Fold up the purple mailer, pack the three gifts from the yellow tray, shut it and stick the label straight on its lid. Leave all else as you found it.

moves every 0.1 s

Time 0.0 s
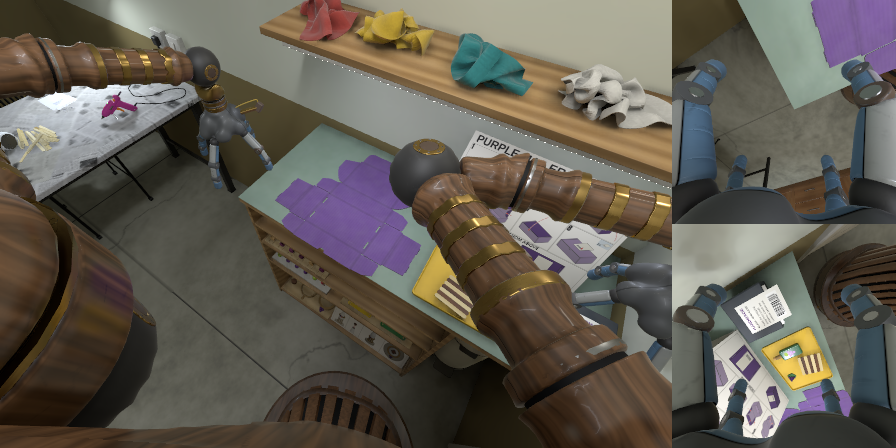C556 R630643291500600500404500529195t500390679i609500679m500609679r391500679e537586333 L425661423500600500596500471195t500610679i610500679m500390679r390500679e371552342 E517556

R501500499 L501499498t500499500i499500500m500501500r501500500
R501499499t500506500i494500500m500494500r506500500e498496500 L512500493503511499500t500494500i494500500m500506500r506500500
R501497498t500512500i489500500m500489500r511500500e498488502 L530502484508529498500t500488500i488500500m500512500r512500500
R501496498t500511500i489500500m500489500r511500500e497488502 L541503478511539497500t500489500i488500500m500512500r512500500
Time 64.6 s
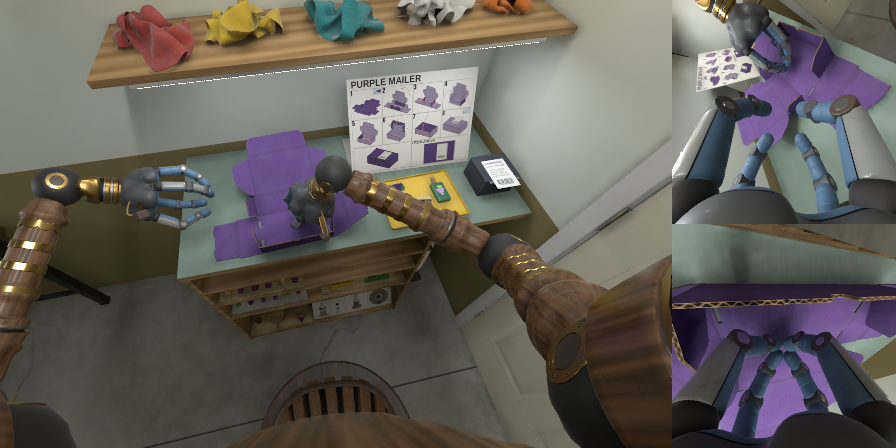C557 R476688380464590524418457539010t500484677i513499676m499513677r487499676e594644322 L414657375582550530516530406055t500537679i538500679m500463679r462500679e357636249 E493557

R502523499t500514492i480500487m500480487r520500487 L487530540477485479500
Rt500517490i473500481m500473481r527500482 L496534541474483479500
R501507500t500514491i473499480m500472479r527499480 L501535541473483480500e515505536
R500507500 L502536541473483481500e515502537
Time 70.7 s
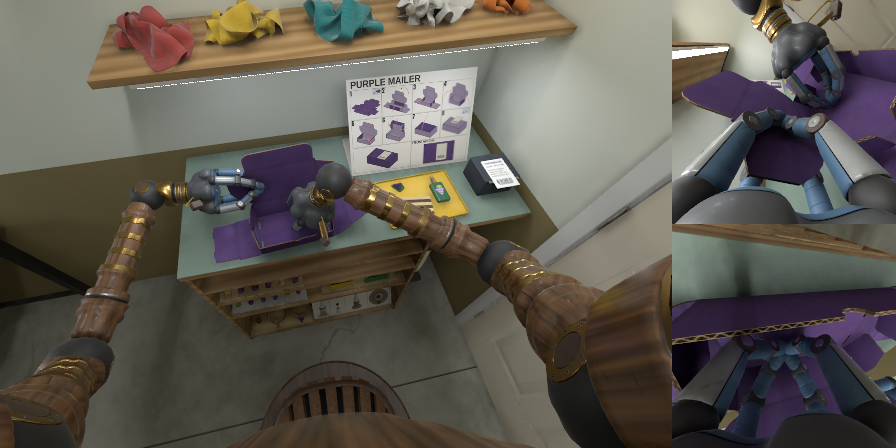C557 R476690380464590525419457540000t500492673i510502675m499512676r490501675e594647319 L447663387597512519516522404000t500507677i512503680m505489678r492492675e382652270 E493557

L500504499495501499500t503473479
Rt500505498i485498491 L500504500493500498500t503473479m487538469e496496505
L500505500493500498500t503473479
L500505501493501498500t503473479i458493465m486538469
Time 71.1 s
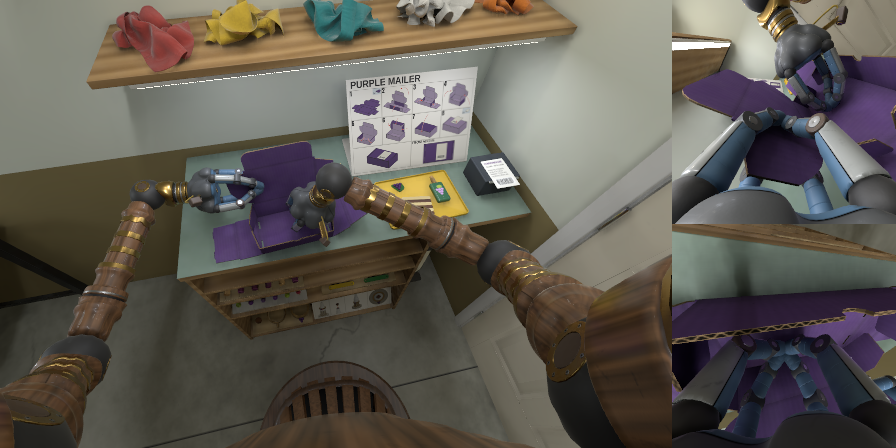C557 R476690380464590525419457540000t500492673i510502675m499512676r490501675e594647319 L447663388598511518517514402000t500506677i512503680m505489678r492492675e380651271 E493557

Rm501483490r515499491 L500506502492501498500t503473479
Rt500504498i486498491m501484490r514499491 L500506501494501498500t503473479m485538469
Ri486498492m501485491r514499492 Lt500474481i458497465m495539468
Rt500503498i487498492r513499492
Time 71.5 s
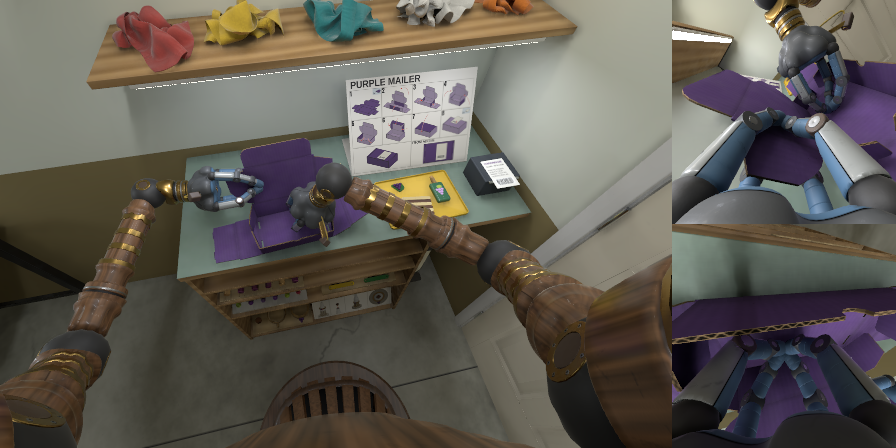C557 R476690380464590525419457540000t500492673i510502675m499512676r489501675e594647319 L446663389598510517516507402000t500506677i512503680m505489678r492492675e380650273 E493557

Rt500503499
hold
Rt500504498i486498492r514499491 L501505497498501500500
L501505496497501499500
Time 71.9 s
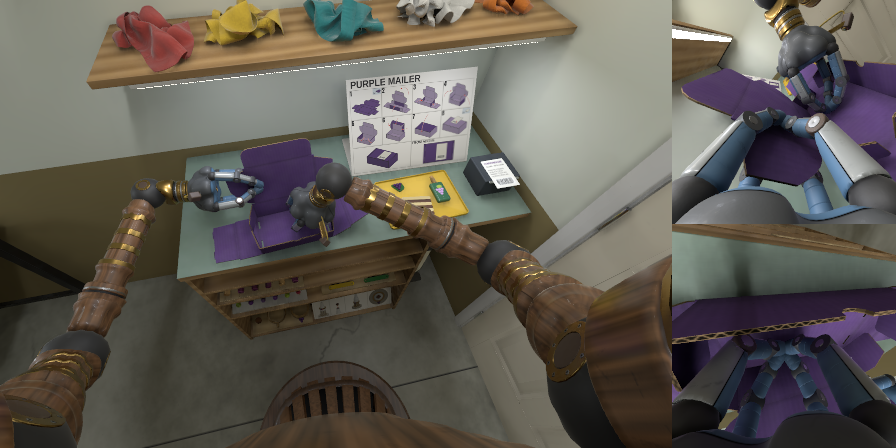C557 R476690380464590525419457540000t500492673i510502675m499512676r489501675e594647319 L446663389598511517517506402000t500507677i513504680m506489678r493491674e380650273 E493557

Ri487498492r514499492 L502505495496501499500
L502505495496501499500
hold
L501506496m493539468
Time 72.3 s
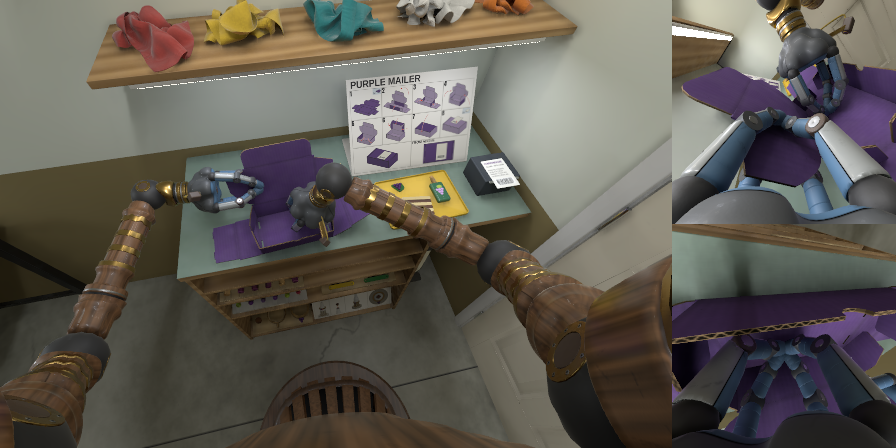C557 R476690380464590525419457540000t500492673i510502675m499512676r489501675e594647319 L447663388598510517517503402000t500506677i513504680m506489678r494491674e380650272 E493557

Lm492539468
L501505497m493539468
hold
R500506501
R500488501t500499500i492498495m501490493r508499494
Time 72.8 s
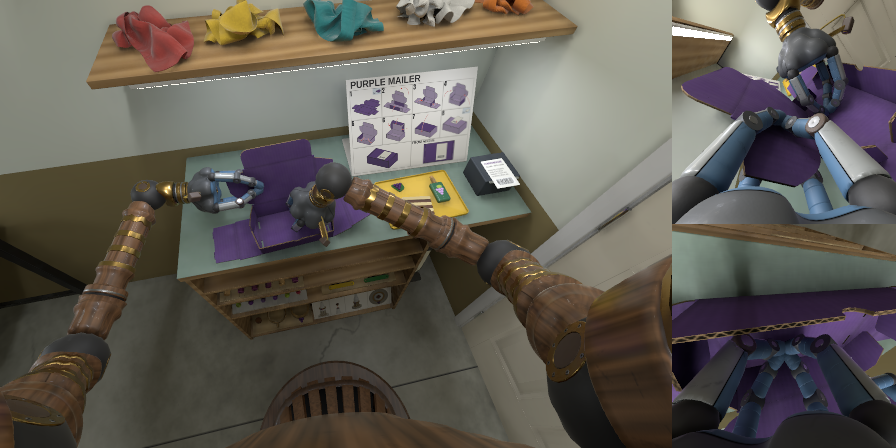C557 R476689380465590525419457540001t500491674i510501675m500512676r489501676e594646319 L447663388598510517517503402000t500506677i513504680m507489678r494491674e380650272 E493557

R500463500t500487504i507498500m501505499r493499500
R502443499500499500500t500481504i521500503m500520503r479500503e502479524 Lr530509475
R507438499499498501500t500479504i523500504m500523504r477501504e505475525
R524452503495497504500t500486502e518483509
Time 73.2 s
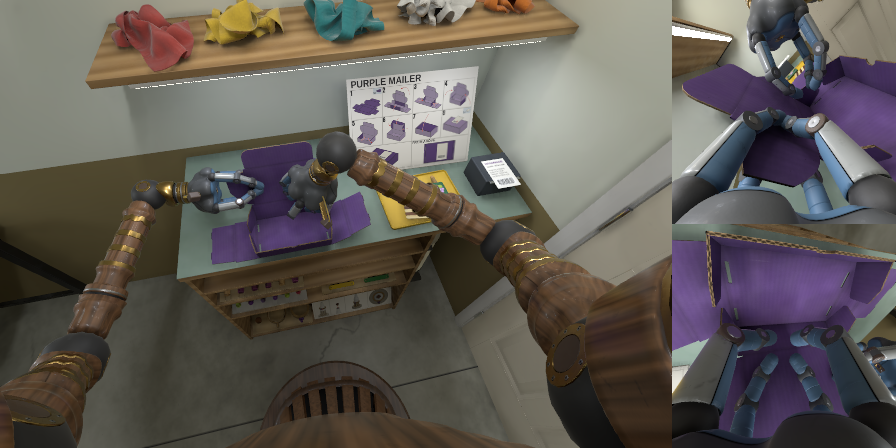C557 R478666379463590523419457539040t500470678i529500678m500529678r470500678e595639327 L447664387598510516516502401000t500506677i512504680m507489678r494491674e381650271 E493557

R546472507490496508500t500493501e533495487 L501504498499500500500
R560484510488496511500e540502474
R563489511487496511500e537502473
R562496513489497507500e530498479
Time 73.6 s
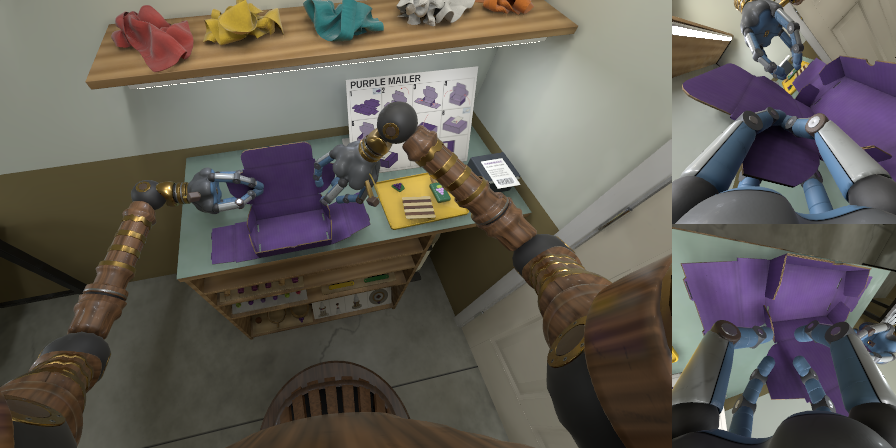C557 R502660384450586506423452543049t500465679i534500679m500535679r465500679e609639318 L447664387598510516516502401000t500506677i512504680m507489678r494491674e380650271 E493557

R560504515493499501500e526494486
R558512516498500494500e523491491
R555518516501501489500e521489494
R549526515503502488500e516492494
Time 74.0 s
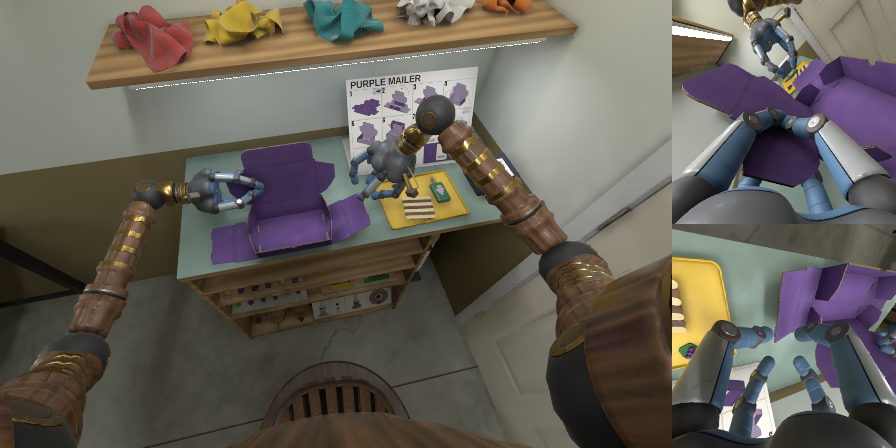C557 R527666390457590505420460544050t500465679i534500679m500535679r465500679e620636312 L447664387598510516516502401000t500506677i512504680m507489678r494491674e380650271 E493557

R541534513503502489500e511498492
R526536508502502492500e504504492
R509534502e497508492
R493523497e493508497
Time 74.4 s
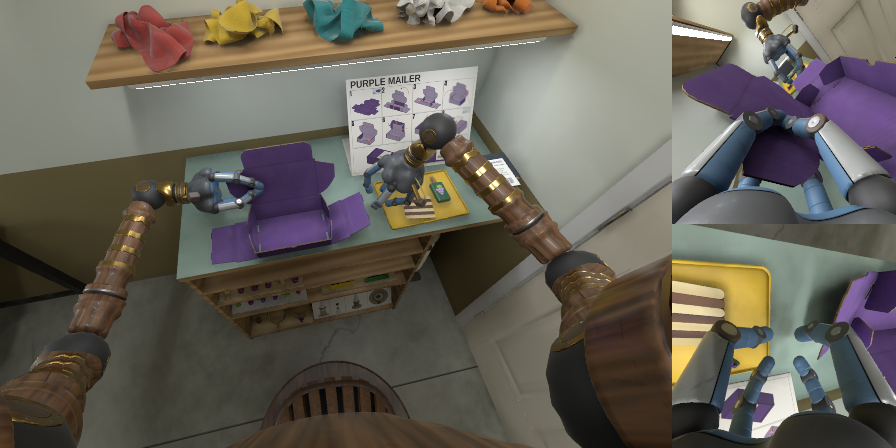C557 R536682394465593507418466545050t500465679i534500679m500535679r465500679e622638307 L446664387598510516516502401000t500506677i512504680m507489678r494491674e380650271 E493557

R482509494
R478500492499499502500
R478497493498498507500
R482495495496497516500
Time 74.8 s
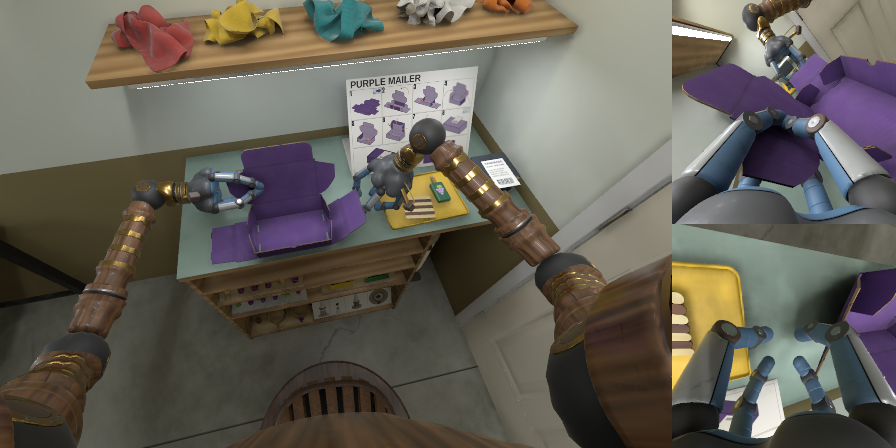C557 R527682391458591504419461544050t500465679i534500679m499535679r465500679e619640308 L447664387598510516516502401000t500506677i512504680m507489678r494491674e380650271 E493557

R486493496493496524500
R490491498492495529500
R491491498492495530500
R494494499494497522500m501500500e490510494
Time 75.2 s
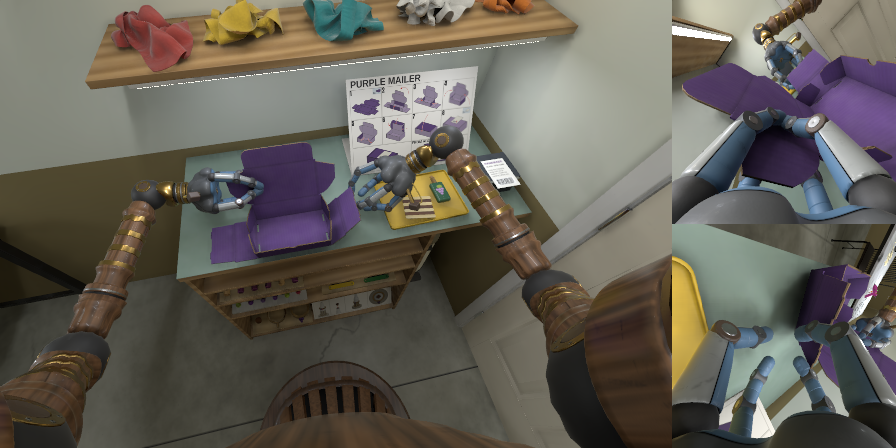C557 R521677390426567491438437545050t500465679i534500679m499535679r465500679e614648302 L447664387598510516516502401000t500506677i512504680m507489678r494491674e380650272 E493557

hold
R500499499500500502500
hold
hold
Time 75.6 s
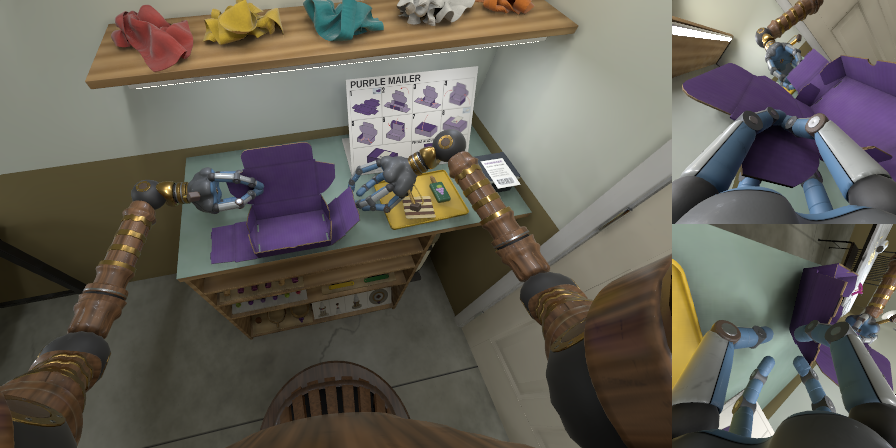C557 R521677390423563490440434546050t500465679i534500679m500535679r465500679e613649301 L447664387598510516516501401000t500506677i512504680m507489678r494491674e380650272 E493557

L501504498496500499500
L501504498490500498500
L501504497487500498500i457495464m492539468
L501505497486500497500
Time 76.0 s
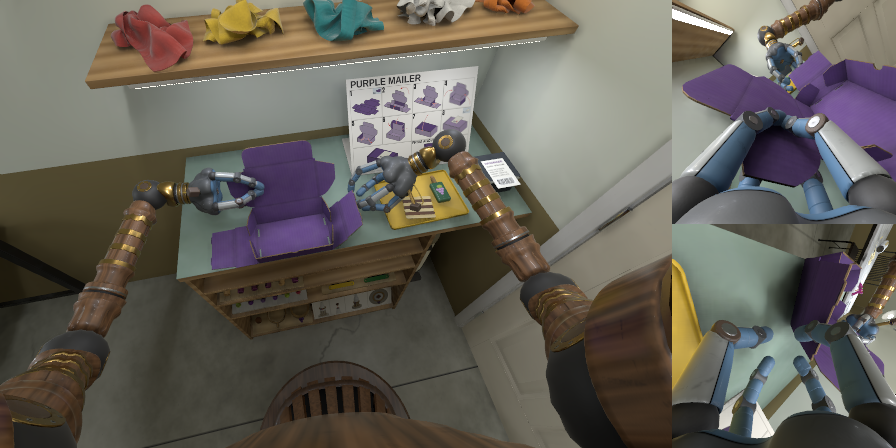C557 R521677390423563490440434546050t500465679i534500679m500535679r465500679e613649300 L447665387599509514515487402000t500506677i512504680m507489678r494491674e380650272 E493557

L500503497489500498500e497496503
L501501496495500499500
L501499495
L501499495503500500500
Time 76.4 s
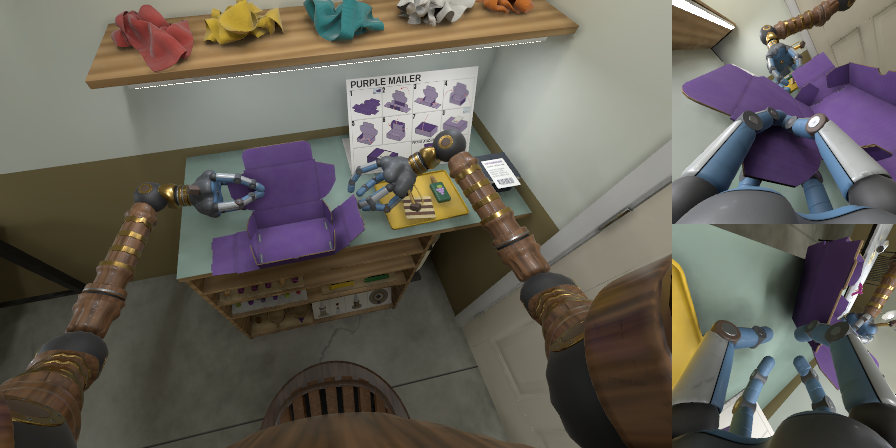C557 R521677390423563490440434546050t500465679i534500679m500535679r465500679e613649300 L447665385599509514515480403000t500507677i512504680m507489678r494491674e379650272 E493557

hold
hold
hold
L501500499501500500500
R500500496t500497500i504500500m500503500r497500500
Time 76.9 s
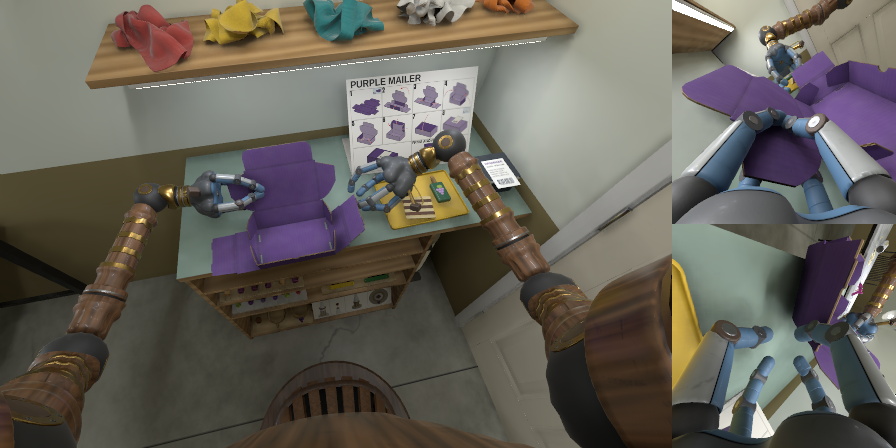C557 R521677389423563490440434546050t500465679i534500679m500535679r465500679e613649300 L447665385599509514515482403000t500507677i512504680m507489678r494491674e380650271 E493557

R502500486500501500500t500491500i509500500m500509500r491500500
R503501477500503500500t500488500i512500500m500512500r488500500
R504501474500503500500i512501500 L500499498
R503500474500503500500i509501500
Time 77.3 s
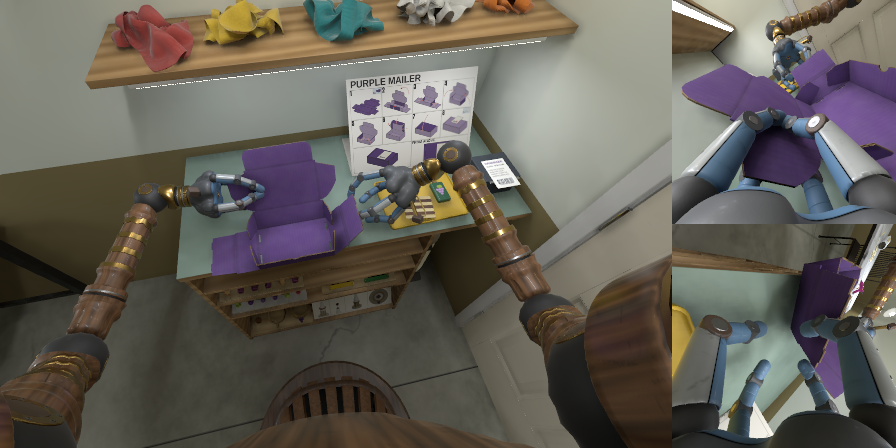C557 R522678381423563494442434548073t500453679i546500679m500546679r454500679e612654291 L447665385599509514515482403000t500507677i512504680m507489678r494491674e380650271 E493557

R502500475500502499500i506501500e498509477
R501499476500501499500i502500500e499507480
R499498476500500498500i498500500 Li458496465
R496498475500500497500
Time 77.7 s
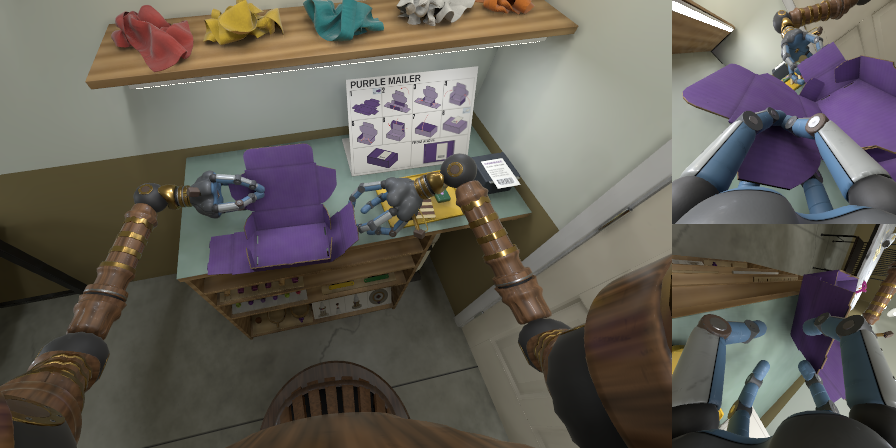C557 R522677370424565496442435549075t500453679i549500679m499547679r453500679e610659279 L447666385599509513515482403000t500507677i512504680m506489678r494491674e380650271 E493557

R492497476501500496500
R489497477502501495500m501500499 L500499499501499500500
R486499479502501493500
R483501481503501491500
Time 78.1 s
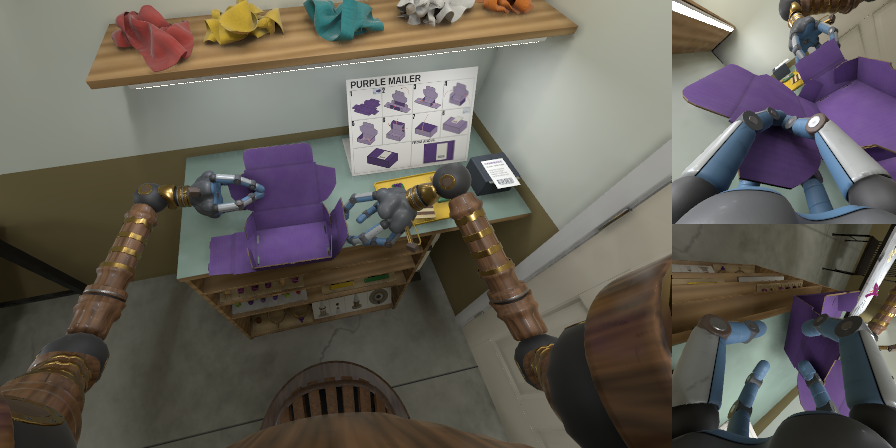C557 R517677361430572500437439548074t500453679i547500679m500547678r453500679e608662273 L447665385599509514515482403000t500507677i512504680m506489678r494491674e380650271 E493557

R482504483504501489500
R484505485503501490500
R491503491502501494500m501501501
hold
